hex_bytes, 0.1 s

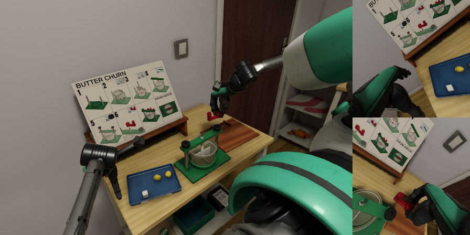R 144 418 694, 0 100 0, -48 0 88, 14, tips 15 32 124, 24 62 125, 5 60 125, -10 41 57, -22 41 52. L -240 476 412, 0 100 0, 60 0 -80, 96, tips 15 12 123, 21 -106 124, 4 -106 125, -13 -107 122, -28 -104 102. Base. Camera 601, -4 52 85, 100 8 0

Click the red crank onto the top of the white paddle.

9147A67EA8047FF7BFFFF800800800800800800800800800800800800800800800800800800800800800000800800800800800800800800800800800800800800800800800800
